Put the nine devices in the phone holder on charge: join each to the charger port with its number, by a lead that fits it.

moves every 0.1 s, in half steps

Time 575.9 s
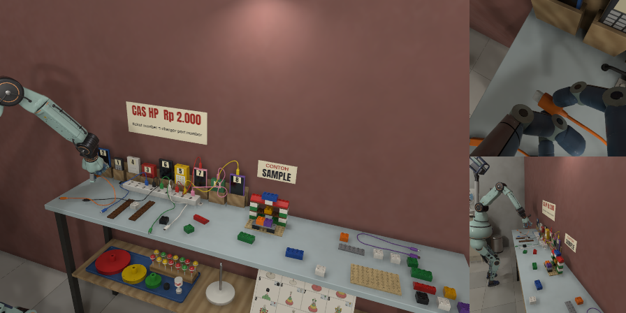C524 R337688620485585550591532472024t500527599i515506631m485506631e295572556

R528490480518464470500
R529490482517464468500
R530492483515466467500
R530492483513468463500
R530494483513468461500
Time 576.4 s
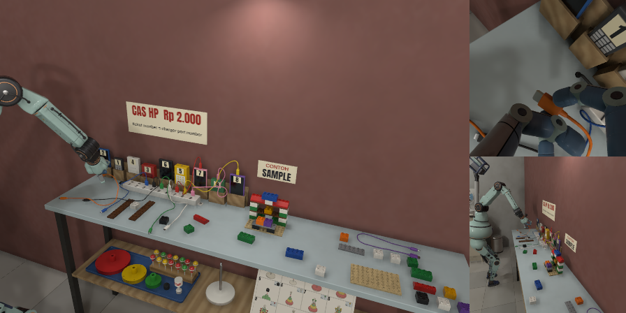C524 R345685615493580559600504507024t500527599i515506631m485506631e297570551

R531494485512468462500
R531496485509468461500
R531496488508468460500
R533498488508470460500
R533498488507470458500
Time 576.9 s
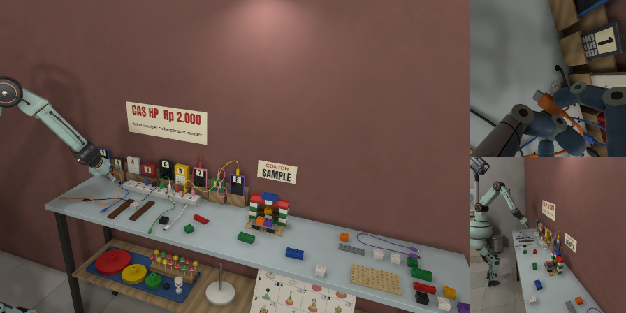C524 R354684611502575566588468534024t500527599i515506631m485506631e300571548

R535500490506472456500
R536502491504472458500
R537502493501472457500
R539502496501474457500
R540502501500474456500
